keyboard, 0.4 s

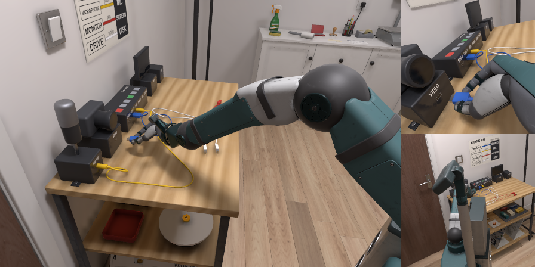R -180 470 670, -84 55 4, 6 1 100, 8, tips 15 29 125, 16 61 126, 7 45 64. Base. Camera 525, 3 55 83, 100 -5 0

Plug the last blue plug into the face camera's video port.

> a29 f9 w8 q2 l1 x8 thumb 0 4 -2 index 0 -3 -2 middle 0 0 -1
